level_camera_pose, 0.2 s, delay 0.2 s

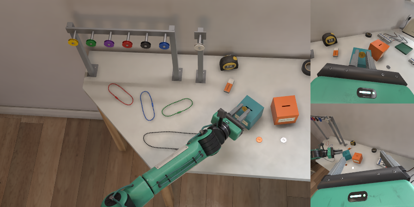R 513 1310 517, -41 40 82, 88 -6 47, 110. L 179 1553 672, 65 30 69, 73 -1 -68, 22. Camera 1672, -8 91 41, 100 9 0
R628828379459540582588494547110 L545888418565530569573499432022

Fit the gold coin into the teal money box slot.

L547890421568513572573499431000
